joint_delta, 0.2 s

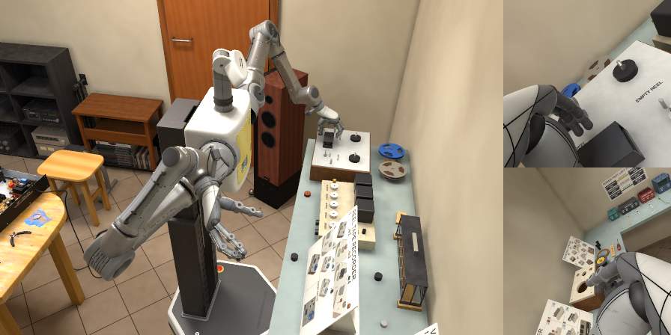R joints -45 66 108 144 -106 105 -49, 258 -530 551, 91 -9 -39, -16 -97 -16, 104, tips 9 -10 133, 25 112 135, 7 113 135, -11 113 131. L joints 36 114 -92 120 -17 -16 112, 411 559 157, 1 11 -99, -100 0 -1, 62, tips 12 -12 133, 25 -90 135, 7 -90 135, -11 -45 65. Torso joints 793. Base. Camera 420 -1241 1305, -17 77 -61, 98 21 -1

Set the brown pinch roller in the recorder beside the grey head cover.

R499502501499501501501500 L545535482536604504400499t500500500i501500500m500501500r501501505 T499 B500500500
